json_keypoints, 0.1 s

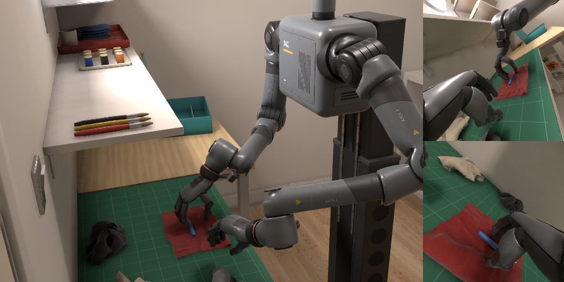R 454 -12 818, -3 -1 -100, 100 3 -3, 45, tips 17 16 123, 26 77 125, 6 78 125, -15 78 121. L 423 196 854, 23 -41 -88, -44 76 -47, 30, tips 17 -24 124, 26 -70 125, 6 -70 124, -15 -70 121. Base. Camera 732 1206 1581, -25 -89 -38, -95 29 -6
{"right": {"points": [457.1, -11.7, 938.0, 421.6, -13.3, 818.9, 486.4, -11.5, 817.2], "thumb": [16.7, 16.4, 123.3], "index": [26.3, 77.5, 124.5], "middle": [5.6, 77.9, 124.6], "ring": [-15.4, 78.1, 121.1]}, "left": {"points": [395.5, 245.5, 959.5, 412.5, 214.9, 842.1, 434.5, 177.1, 865.7], "thumb": [16.7, -23.8, 123.6], "index": [25.6, -70.2, 124.8], "middle": [5.6, -69.9, 124.5], "ring": [-14.6, -69.7, 121.5]}, "base": [0.0, 0.0, 0.000]}

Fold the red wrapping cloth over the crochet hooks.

{"right": {"points": [463.3, -11.9, 937.8, 423.0, -13.8, 819.5, 493.5, -12.5, 816.4], "thumb": [16.7, 14.4, 123.3], "index": [26.3, 79.5, 124.5], "middle": [5.6, 79.9, 124.6], "ring": [-15.4, 79.1, 121.1]}, "left": {"points": [395.7, 245.3, 959.6, 412.6, 214.8, 842.1, 434.7, 176.9, 865.7], "thumb": [16.8, -24.5, 123.6], "index": [25.5, -70.4, 124.7], "middle": [5.6, -69.2, 124.7], "ring": [-14.4, -69.7, 121.4]}}
